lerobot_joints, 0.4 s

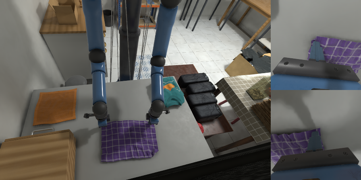R joints -13 31 49 0 -79 -92, 593 -101 21, 2 0 -100, -96 -26 -2, 0. L joints 0 18 69 0 -86 -84, 547 216 23, 2 1 -100, 99 10 2, 0. Torso joints 747. Base. Camera 921 42 900, -59 5 -81, -6 99 10
{"right_j1.pos": -12.7, "right_j2.pos": 30.5, "right_j3.pos": 49.3, "right_j4.pos": -0.2, "right_j5.pos": -78.8, "right_j6.pos": -92.5, "right_grip.pos": 0, "left_j1.pos": -0.1, "left_j2.pos": 18.0, "left_j3.pos": 69.3, "left_j4.pos": -0.3, "left_j5.pos": -86.1, "left_j6.pos": -84.1, "left_grip.pos": 0, "t1.pos": 747.2, "forward.pos": 0.0, "left.pos": 0.0, "turn_left.pos": 0.0}

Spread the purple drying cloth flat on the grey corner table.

{"right_j1.pos": -12.7, "right_j2.pos": 31.1, "right_j3.pos": 48.2, "right_j4.pos": -0.2, "right_j5.pos": -78.4, "right_j6.pos": -92.5, "right_grip.pos": 21, "left_j1.pos": 0.2, "left_j2.pos": 18.5, "left_j3.pos": 68.7, "left_j4.pos": 0.1, "left_j5.pos": -86.2, "left_j6.pos": -84.4, "left_grip.pos": 21, "t1.pos": 747.2, "forward.pos": 0.0, "left.pos": 0.0, "turn_left.pos": 0.0}
